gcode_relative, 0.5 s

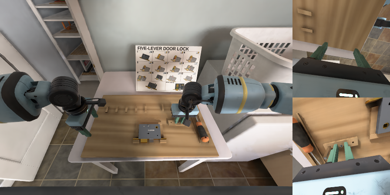R 480 -174 783, 0 0 -100, 0 100 0, 20. L 426 244 849, 0 0 -100, -100 0 0, 83. Base. Head 0 48. Camera 204 0 1277, 67 0 -74, 0 -100 0

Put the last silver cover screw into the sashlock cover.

T1 G91 G1 X0.4 Y0.1 Z-0.6 A0.0 B0.5 C0.0 S0.0
